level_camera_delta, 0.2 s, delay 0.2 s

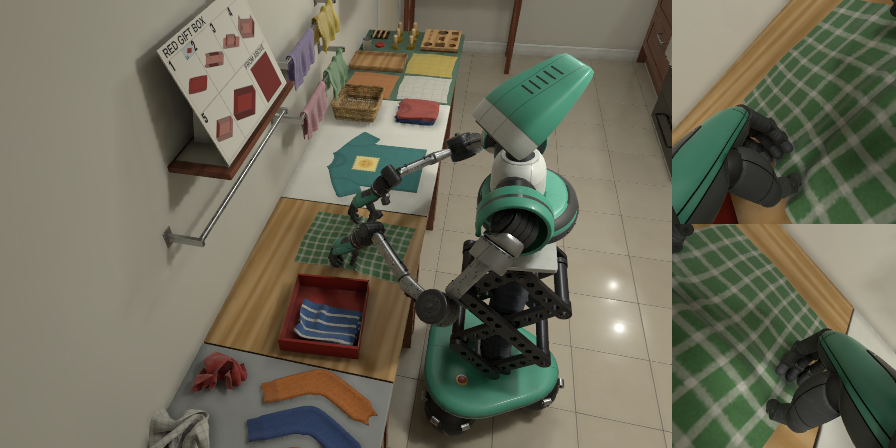R 28 1286 1393, 2 100 1, -100 2 8, 29, tips 15 25 125, 21 69 125, 4 69 126, -13 70 122, -28 72 110. L -37 1285 1189, 1 100 -1, 91 -2 -42, 24, tips 15 -28 124, 21 -67 125, 4 -67 126, -13 -67 122, -27 -69 110. Base. Camera 1303, -4 68 73, 100 6 0

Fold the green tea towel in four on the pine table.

R500506499500500500499t500500500i500500500r500500500l500500500 L501506500500500500499t500500500i500500500m500500500r500500500l500500500 B500500500
